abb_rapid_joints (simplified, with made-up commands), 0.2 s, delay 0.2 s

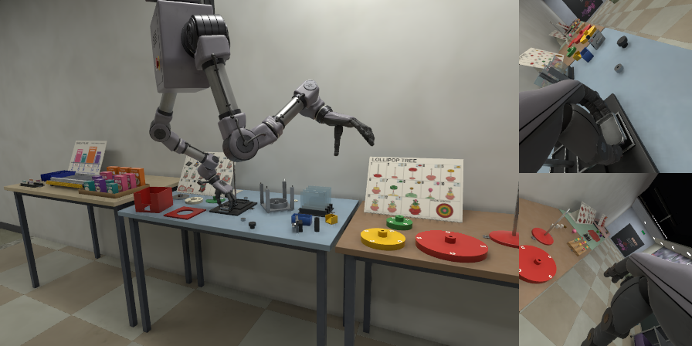R joints 5 12 122 146 92 -150, 479 -354 393, 5 -38 -92, 70 -64 30, 96, tips 15 -12 123, 26 105 124, 5 106 125, -16 106 122, -40 102 103. L joints -25 23 82 72 -39 -89, 229 348 40, 10 5 -99, -63 77 -3, 48, tips 15 -14 124, 23 -77 125, 5 -77 125, -12 -43 56, -28 -40 51. Torso joints 734. Base. Camera -215 -1178 524, 38 90 -20, 92 -40 -4
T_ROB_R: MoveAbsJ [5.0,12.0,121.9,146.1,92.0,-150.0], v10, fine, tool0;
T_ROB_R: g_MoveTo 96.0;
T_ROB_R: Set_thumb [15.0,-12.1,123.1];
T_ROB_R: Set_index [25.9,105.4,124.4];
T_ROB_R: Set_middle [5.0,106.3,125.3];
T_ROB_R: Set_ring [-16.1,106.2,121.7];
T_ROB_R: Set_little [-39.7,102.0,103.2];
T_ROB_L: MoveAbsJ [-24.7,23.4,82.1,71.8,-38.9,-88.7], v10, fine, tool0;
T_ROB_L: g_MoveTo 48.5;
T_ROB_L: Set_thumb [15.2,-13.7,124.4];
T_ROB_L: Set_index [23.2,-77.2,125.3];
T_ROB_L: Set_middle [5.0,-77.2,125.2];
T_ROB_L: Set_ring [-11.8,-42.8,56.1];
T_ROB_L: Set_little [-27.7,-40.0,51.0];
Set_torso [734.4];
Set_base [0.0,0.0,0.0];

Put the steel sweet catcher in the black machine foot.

T_ROB_R: Set_thumb [15.0,-12.0,123.1];
T_ROB_L: MoveAbsJ [-24.8,23.3,80.6,75.4,-36.9,-93.7], v80, fine, tool0;
T_ROB_L: g_MoveTo 33.7;
T_ROB_L: Set_thumb [17.1,-36.8,120.0];
T_ROB_L: Set_index [22.3,-64.6,123.3];
T_ROB_L: Set_middle [5.0,-64.8,122.1];
T_ROB_L: Set_ring [-11.6,-42.4,56.0];
T_ROB_L: Set_little [-27.3,-39.3,51.7];
Set_base [0.0,0.3,0.0];
